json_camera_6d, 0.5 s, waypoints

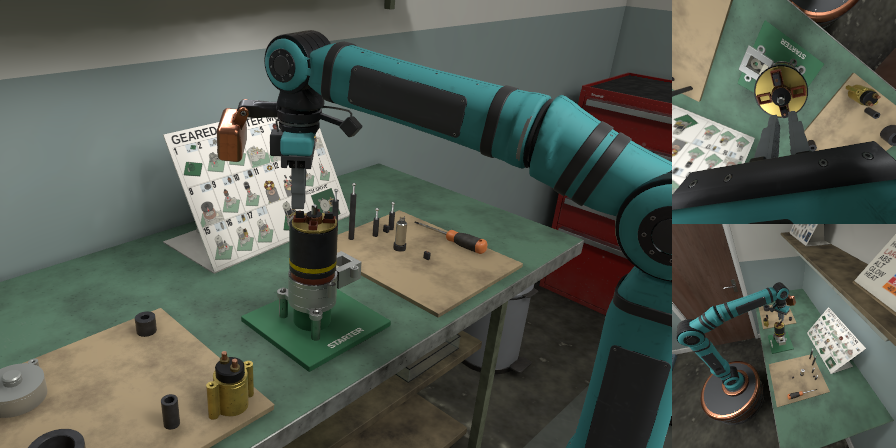R -62 -42 1006, -4 90 43, -3 43 -90, 14. Base. Camera 654, 4 -90 -44
{"arm": {"position": [-0.062, -0.042, 1.006], "rotation": [0.999, 0.046, -0.010, -0.029, 0.430, -0.902], "gripper": 0.014}, "base": [0.000, 0.000, 0.000]}

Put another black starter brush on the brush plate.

{"arm": {"position": [0.010, -0.067, 1.065], "rotation": [0.970, 0.158, -0.186, -0.236, 0.413, -0.880], "gripper": 0.050}, "base": [0.000, 0.000, 0.000]}
